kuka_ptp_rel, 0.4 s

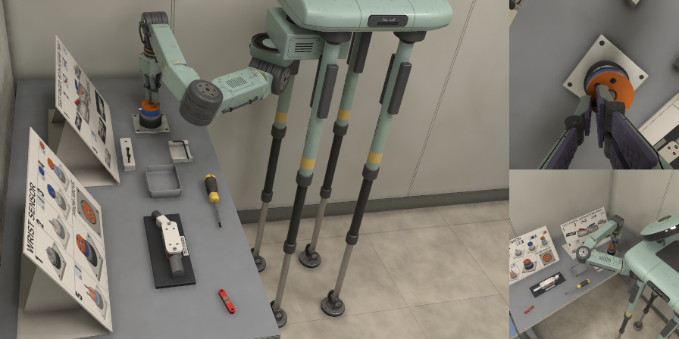R joints -48 96 72 129 74 99 149, 563 -109 99, 0 0 -100, 79 61 -1, 5. Torso joints 588. Base. Camera 815 1571 1075, -28 -76 -59, -96 27 11

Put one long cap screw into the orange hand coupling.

PTP_REL {A1 0.51, A2 -1.38, A3 -0.62, A4 0.03, A5 0.58, A6 1.43, A7 12.29}
GRIP(0.0)
